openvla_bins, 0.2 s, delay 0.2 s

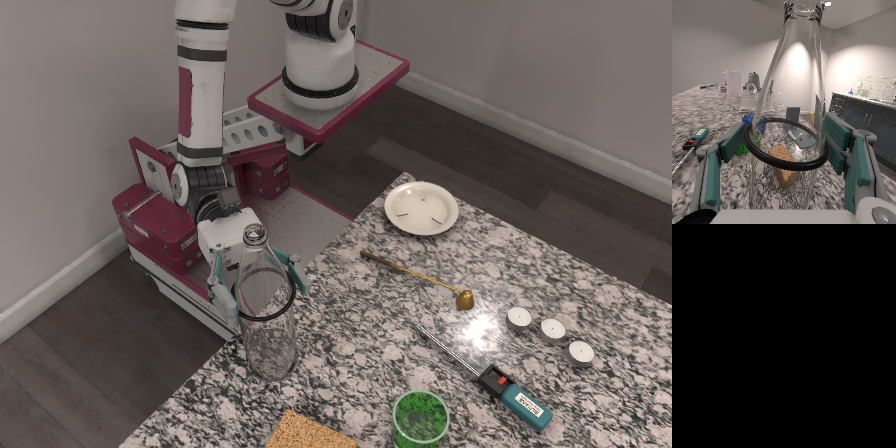R -88 96 808, 50 64 -58, -86 29 -42, 92. Camera 1752, 0 -68 -74

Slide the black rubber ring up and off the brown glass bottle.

128 128 128 129 129 126 195
